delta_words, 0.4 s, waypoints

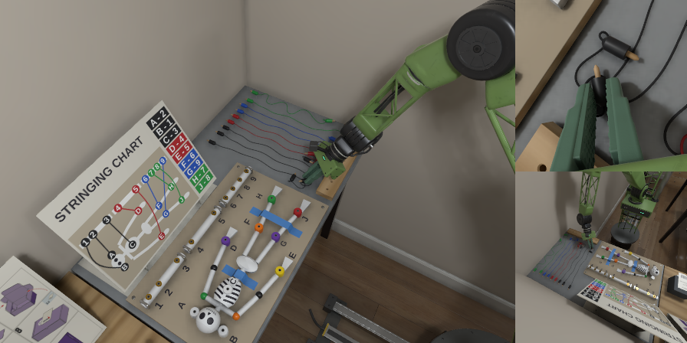R 150 974 700, -60 78 -15, -24 0 97, 12. Base. Camera 979, 0 80 60, 100 0 0

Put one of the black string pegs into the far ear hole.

R up 12 cw 1 tipright 1 close 5 B500500500
